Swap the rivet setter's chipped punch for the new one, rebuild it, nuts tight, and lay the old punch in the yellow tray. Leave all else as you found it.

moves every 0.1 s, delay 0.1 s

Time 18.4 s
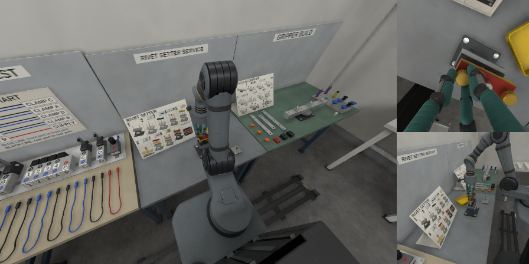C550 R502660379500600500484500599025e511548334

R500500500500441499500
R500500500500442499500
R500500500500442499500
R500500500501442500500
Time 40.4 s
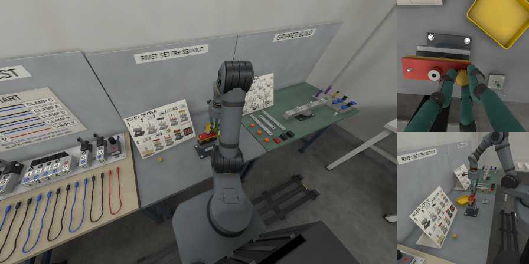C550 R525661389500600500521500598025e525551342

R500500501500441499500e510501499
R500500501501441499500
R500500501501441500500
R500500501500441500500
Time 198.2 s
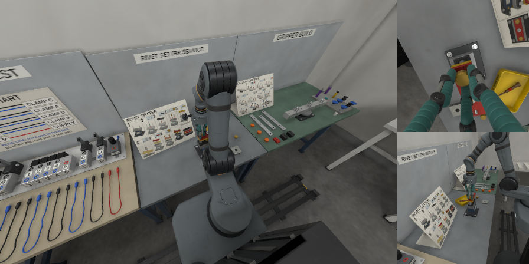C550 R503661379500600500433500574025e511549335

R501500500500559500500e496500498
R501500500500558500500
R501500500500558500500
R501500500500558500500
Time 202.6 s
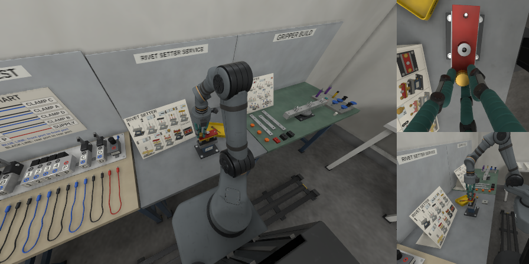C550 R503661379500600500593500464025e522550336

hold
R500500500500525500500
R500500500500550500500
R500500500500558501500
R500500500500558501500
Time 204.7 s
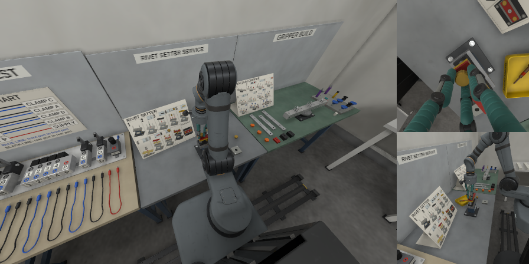C550 R503661379500600500461500592025e511549335

R501500500500558500500
R501500500500559501500
R501500500500558501500
R501500500500554500510
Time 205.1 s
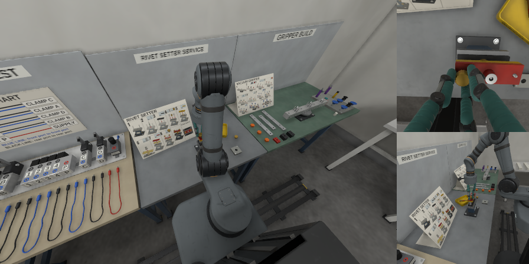C550 R503661379500600500548500588025e508549334

R501500500500533500500
R501500500500512500500
hold
R499500500500495500500
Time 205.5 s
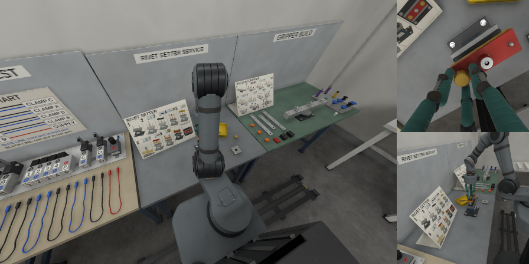C550 R503661379500600500586500552036e505549333

R499500500500474500500
R499500500500453500500
R500500500500443500500
R500500500500442500500
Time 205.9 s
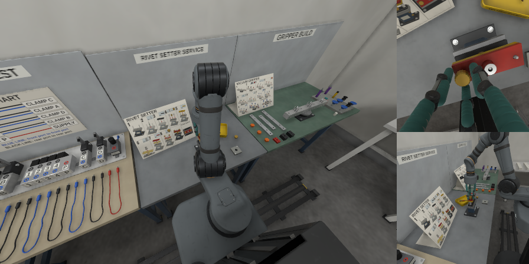C550 R503661379500600500561500580036e507549334

R500500500500442500500
R500500500500441500500
R500500500500442500500e511499502
R500500500500442500500
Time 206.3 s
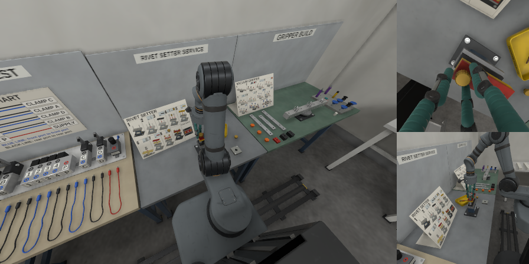C550 R503661379500600500487500599036e509549334

R501500500500442500500
R500500500500442500500
R499500500500442500500
R500500500500442500500
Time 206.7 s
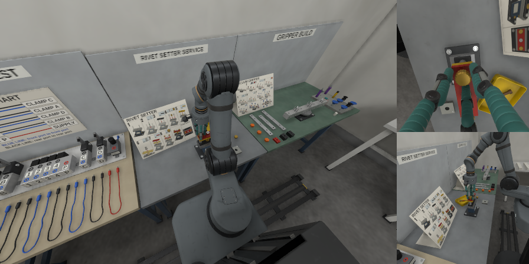C550 R503661379501600500409500542036e513549335

R500500500499442500500
R500500500499441500500
R500500501500441500500
R500500500500442500500
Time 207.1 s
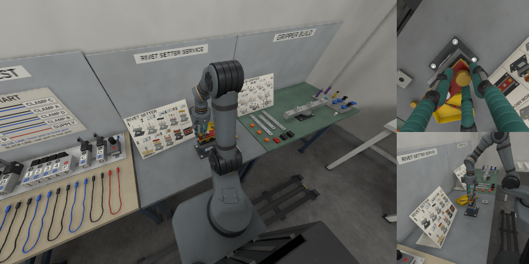C550 R502661379501600500406501466036e516549336

R500500500500442500500
R500500500500442500500
R500500500500442500500
R500500500500442500500
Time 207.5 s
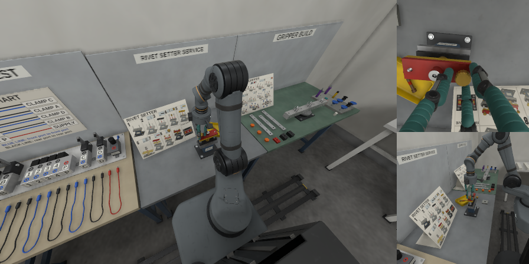C550 R503661379500600501478501402036e519549336

R500500500500441500500
R500500500500441499500
R500500500500442499500
R500500500500446500481
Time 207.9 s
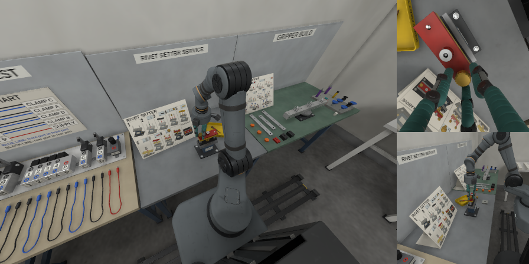C550 R503661379500600500563500422036e521550336

R500500500500466500500
hold
R500500500500499500500
hold
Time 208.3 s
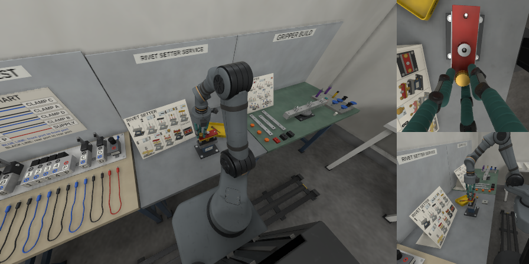C550 R502661379500600500593500464027e522551337

hold
hold
hold
R500500500500504500500
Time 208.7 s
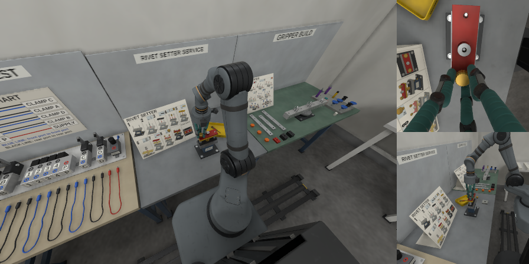C550 R503661379500600500593500464026e522551337

R500500500500525500500
R500500500500547501500
R500500500500556501500
R500500500500558501500
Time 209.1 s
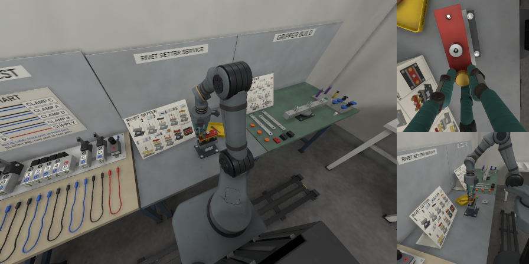C550 R503661379500600500574500432026e522550336

R500500500500559501500
R500500500500559501500
R500500500500559501500
R500500500500558501500
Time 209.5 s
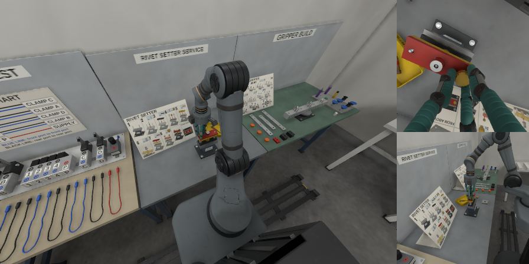C550 R503661379500600500505500400026e519550336

R500500500500558501500
R500500500500558501500
R500500500500559501500
R500500500500559501500
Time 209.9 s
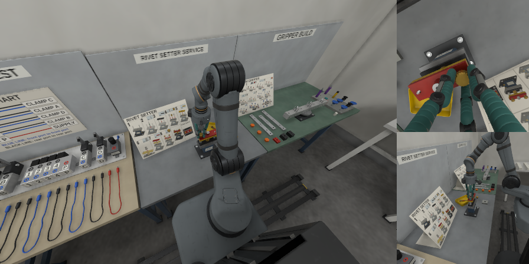C550 R503661379501600500418500442026e516549336

R500500500501558501500
R500500500501558501500
R500500500500559501500
R500500500500558501500
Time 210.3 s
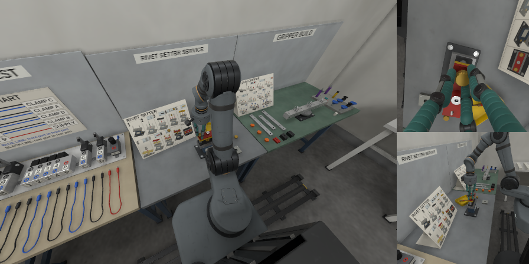C550 R503661379500600500404500528026e513549335

R501500500500558501500
R501500500500559501500
R501500500500559500500
R501500500500558500500e496500499
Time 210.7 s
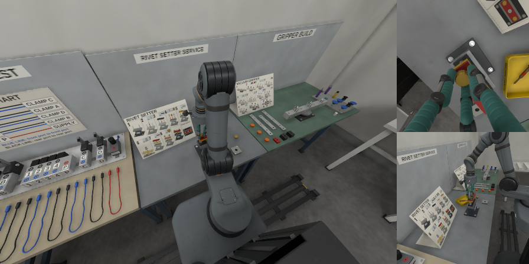C550 R503661379500600500451500587026e510549335

R501500500500558500500
R501500500500559500500
R501500500500559500500
R501500500500555500500
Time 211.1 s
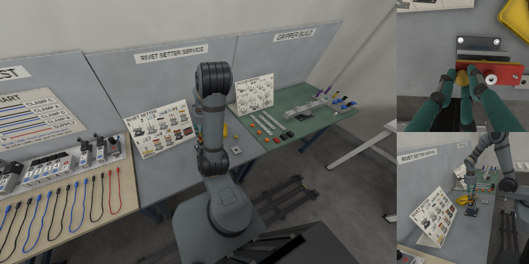C550 R502661379500600500547500588026e508549334

R501500500500535500500
R501500500500514500500
hold
hold
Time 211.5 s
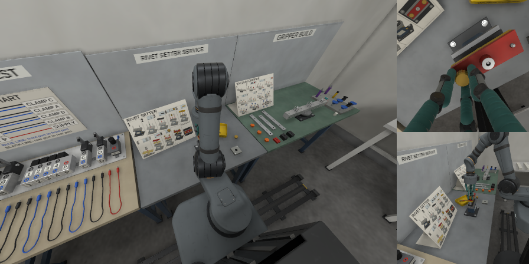C550 R503661379500600500584500554026e506549334

R501500500500502500517
hold
hold
hold
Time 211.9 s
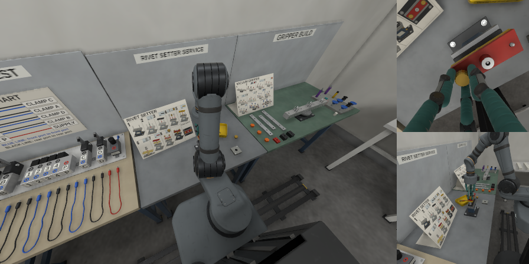C550 R503661379500600500585500553029e506549334

hold
hold
R499499500
R500495500
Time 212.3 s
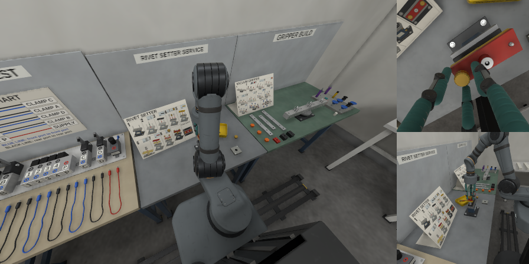C550 R503662379500600500585500552043e506549334

R500490500
R500484500
R501479500500498500500
R506471502500487500500
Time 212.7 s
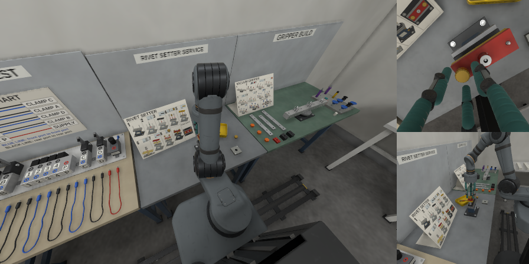C550 R503657379500600500585500552043e506548331

R512467506500475500500
R525480512499466500500
R538497517499461500500
R544510520500461500500
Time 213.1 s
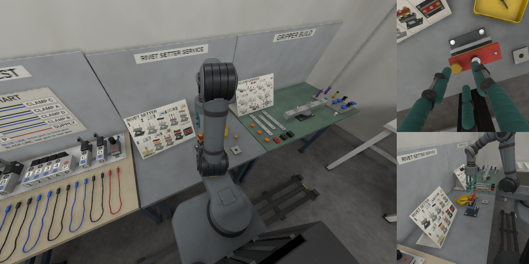C550 R509645382500600500563500577043e511547328

R545515520500463500500
R544517519500463499500
R544518520501463500500
R544518521501464500500
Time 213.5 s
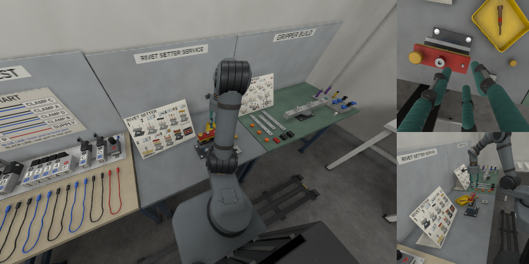C550 R525650389500600499517501598043e523549338

R545517520501464500500
R544517520501464500500
R543518520501463500500
R542521519501463499500
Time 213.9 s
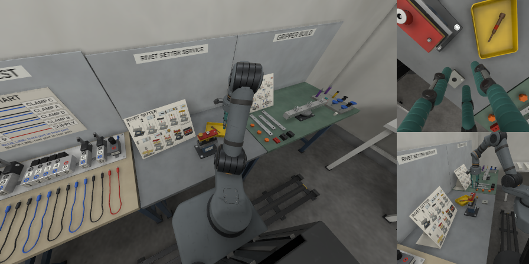C550 R545658397499600499463501593043e537555349

R540525518501463499500
R535531516501463500500
R530537514501464500500
R523542511501467500500
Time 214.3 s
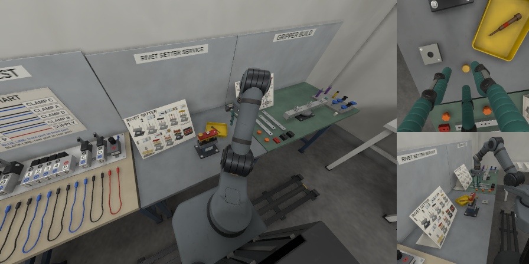C550 R565670406500600499415500552043e550565359

R515544508502470499500
R507539504502477499500
R503529502501485500500
R500515501501492500500
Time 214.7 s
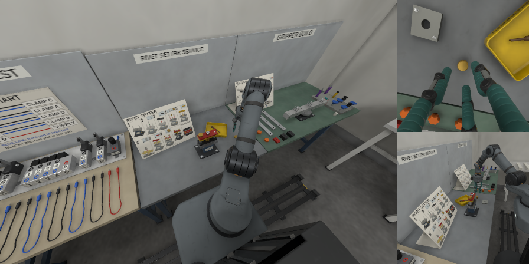C550 R572689409500600499401500511043e557577366

hold
hold
hold
R501509501
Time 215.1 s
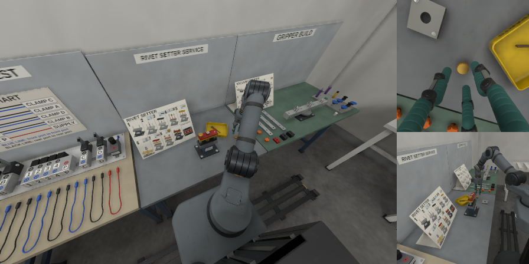C550 R572693409500600500400500504043e558579368

R502518501
R502522501
R501521501
R500518500
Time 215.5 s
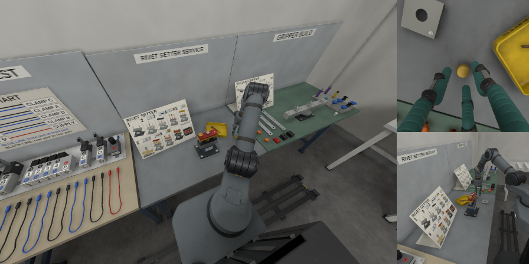C550 R573699409500600500400500504043e559583370

R499513500
R500507500
hold
hold
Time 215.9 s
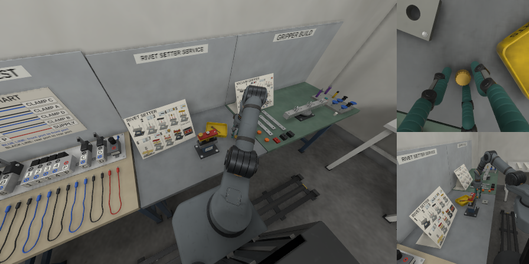C550 R573705409500600500400500504043e560588371

R500499500500500500474
hold
hold
hold
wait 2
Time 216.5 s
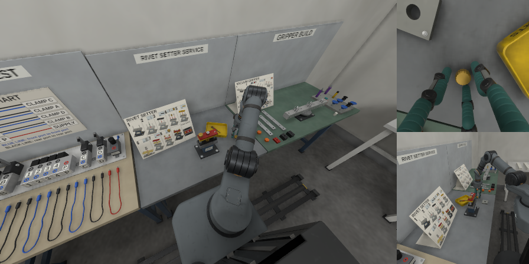C550 R573705410500600500400500504043e560587371

hold
hold
hold
hold
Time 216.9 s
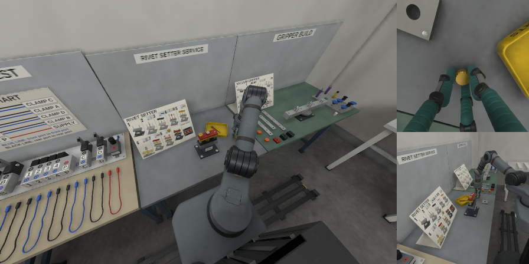C550 R573705410500600500400500504027e560587371

hold
hold
hold
hold
R500491500
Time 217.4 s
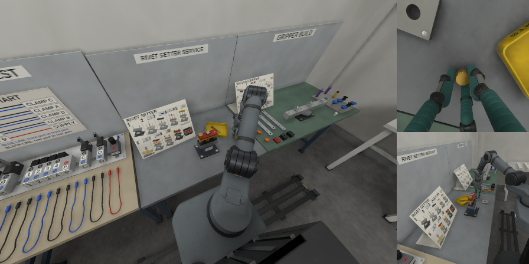C550 R573705410500600500400500504026e560587371

R500482500
R500472500
R499466499500498500500
R495460497499484500500
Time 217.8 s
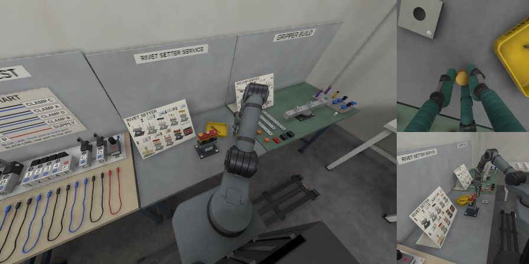C550 R573698410500600501400500504026e559582369

R490458495499469500500
R483461492499460500500
R475466489499456500500
R469472486499454500500
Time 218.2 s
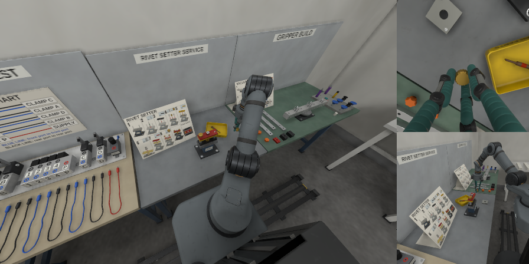C550 R569680408500600501407500465026e555571362

R466476484499454500500
R466477484499455500500
R466477484499455500500e486484479
R465477484499454500500
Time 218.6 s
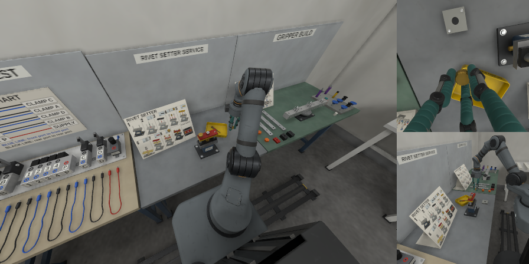C550 R554668402500600501451501413026e547560353

R465476484499454500500
R465476485499454500500
R465477485499455500500
R466479485499456500500
